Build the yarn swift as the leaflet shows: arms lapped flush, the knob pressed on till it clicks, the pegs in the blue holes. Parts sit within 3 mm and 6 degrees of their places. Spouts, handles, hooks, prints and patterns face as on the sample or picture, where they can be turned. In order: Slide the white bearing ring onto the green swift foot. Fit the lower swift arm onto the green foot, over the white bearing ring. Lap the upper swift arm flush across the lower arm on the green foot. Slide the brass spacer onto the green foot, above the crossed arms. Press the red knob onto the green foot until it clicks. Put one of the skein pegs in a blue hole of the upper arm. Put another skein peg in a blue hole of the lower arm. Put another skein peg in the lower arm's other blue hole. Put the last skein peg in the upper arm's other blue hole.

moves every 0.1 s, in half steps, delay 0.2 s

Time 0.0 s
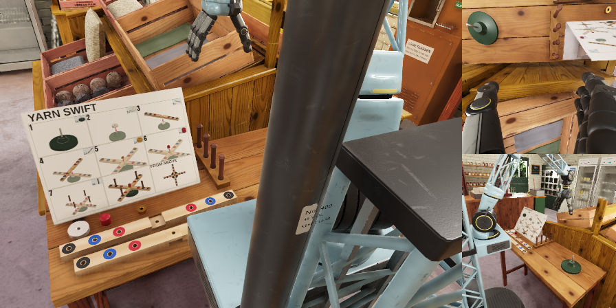C538 R495586497500600500407500463152t500408676i530590678m500590678r470590678e541472400

hold
B495500500
B484500500
B468500500
B454500500
B445500500
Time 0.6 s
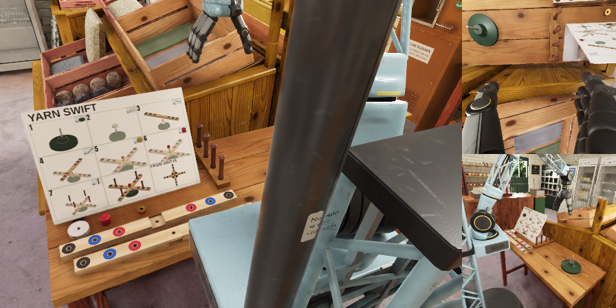C538 R497586491500600500407500463152t500408676i530590678m500590678r470590678e543473395

B443500500
B446500500
B454500500
B466500500
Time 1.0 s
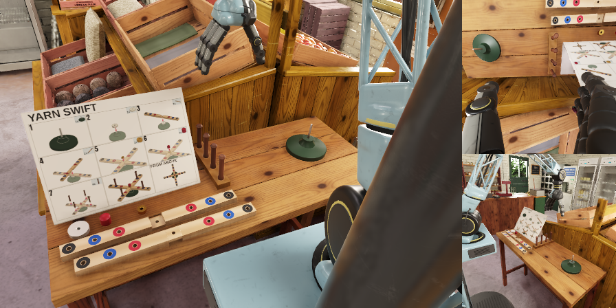C538 R506586470500600500407500463152t500408676i530590678m500590678r470590678e552472373

B482500500
hold
hold
hold
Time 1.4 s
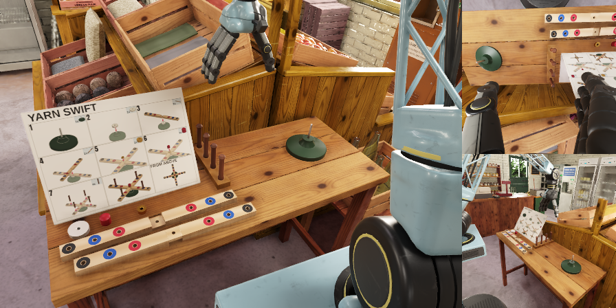C538 R509586461500600500407500463152t500408676i530590678m500590678r470590678e555472364

hold
R491500492t500502500i500498500m500498500r500498500
R479504484t500506500i500494500m500494500r500494500
R458504467t500509500i500492500m500492500r500492500
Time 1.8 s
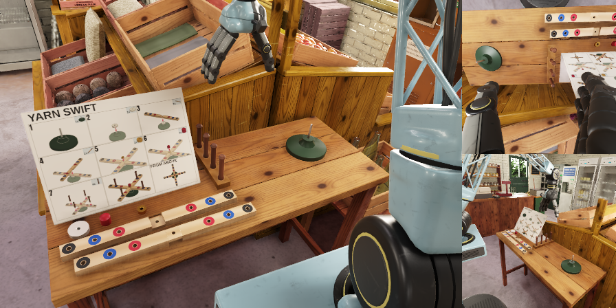C538 R509586461500600500407500463152t500408676i530590678m500590678r470590678e555472365

R439504454500502500500t500510500i500491500m500491500r500491500
R422506443t500510499i500490499m500490499r500490499
R414508436500502500500t500508499i500490499m500490499r500490499
R410508431500502500500t500507500i500490500m500490500r500490500
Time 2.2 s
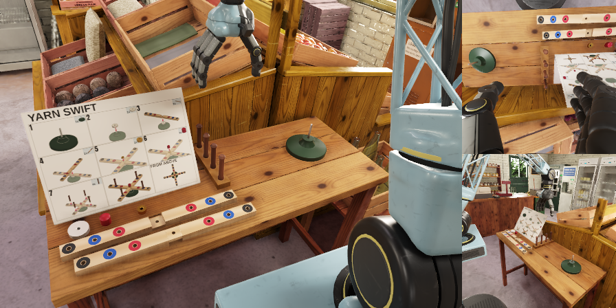C538 R495587451500600500407500464130t500421676i530575678m500575678r470575678e552471361

R410508431t500506500i500490500m500490500r500490500
R409508433498502501500t500507500i500489500m500489500r500489500
R409508433498502501500t500507500i500489500m500489500r500489500
R410510431t500508499i500489500m500489500r500489500
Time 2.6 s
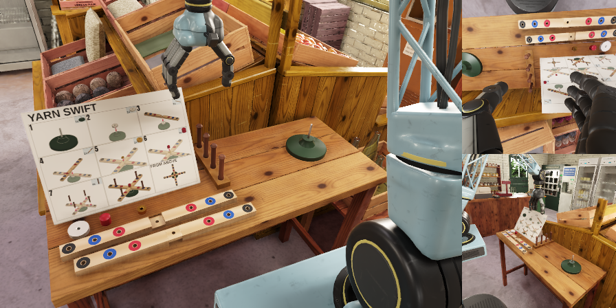C538 R478589438501600500406501465113t500428676i530564678m500564678r470564678e546471358

R410508431501502502500t500508499i500489500m500489500r500489500
R410508431t500509500i500488500m500488500r500489500
R410508431498502501500t500510500i500488500m500488500r500488500
R410508434498502501500t500510500i500490500m500490500r500489500
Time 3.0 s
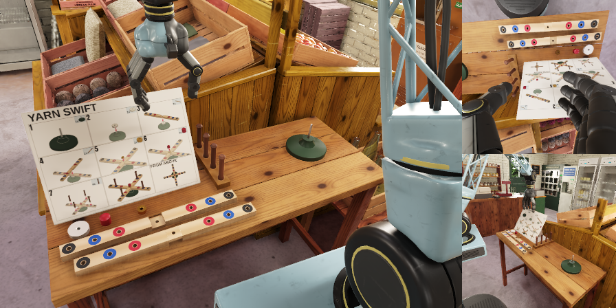C538 R459591424500600501406501466090t500437676i530551678m500551678r470551678e539471356

R410508434t500510500i500495500m500495500r500495500
R411508433500502500500t500510500i500496500m500496500r500496500
R410508431t500511500i500498500m500498500r500498500
R410510431498502501500t500502500
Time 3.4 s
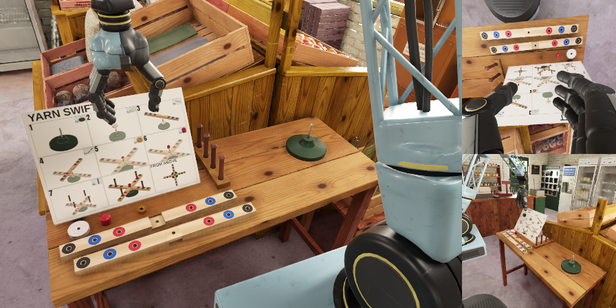C538 R441592410501600500405501468070t500448676i530542678m500542678r470542678e530473356

R410508434500502503500t500511498i500493499m500493499r500493499
R411514433t500502500i500499500m500499500r500499500
R413522434501502502500
R425544443t500501500r500503500
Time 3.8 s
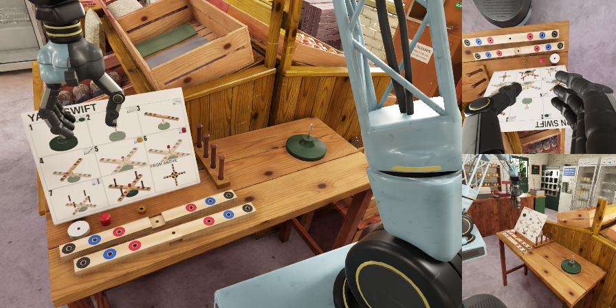C538 R422595396500600500405500469057t500457675i530537678m500537678r470537678e519477356

R440566456498502501500t500502500i500502500m500502500r500502500
R464590472
R481604487
R495612497501500502500
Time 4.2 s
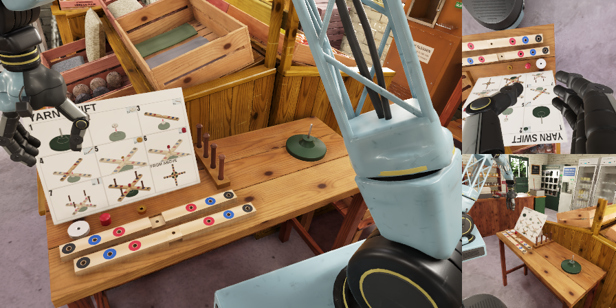C538 R409608386501600500404501471059t500457676i530540678m500540678r470540678e507484359

R500612500
R503612500
R503612500
R503612500
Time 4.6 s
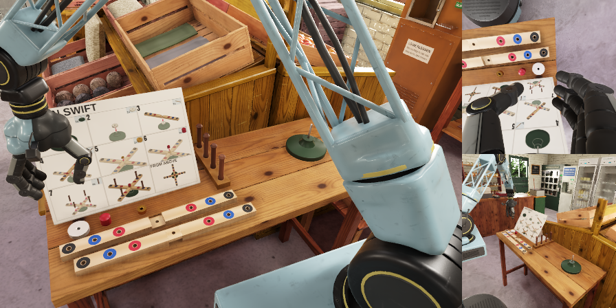C538 R408631385501600500404501471059t500458676i530540678m500540678r470540678e498493364

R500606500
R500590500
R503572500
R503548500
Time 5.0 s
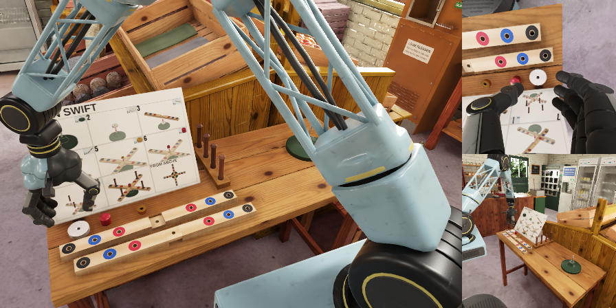C538 R408653385501600500404501470059t500458676i530540678m500540678r470540678e489503368

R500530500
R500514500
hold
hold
